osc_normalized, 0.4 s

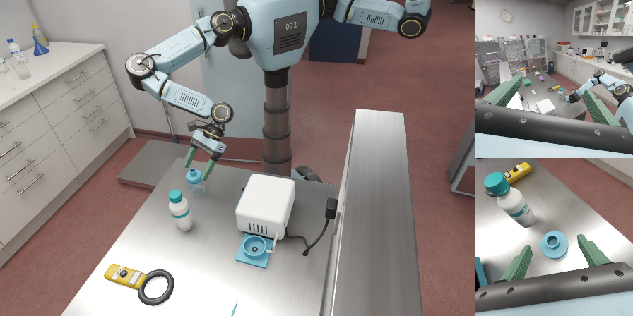R 329 -506 94, 22 -66 -72, -94 -33 2, 82. L 324 101 630, 26 -96 -7, -94 -24 -25, 110. Camera 1078 -641 763, -71 27 -65, 43 90 -9

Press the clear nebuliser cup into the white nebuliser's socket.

[0.016, -0.049, -0.100, 0.007, 0.012, 0.012, -0.49, 0.000, 0.000, 0.000, 0.000, 0.000, 0.000, -1.00]
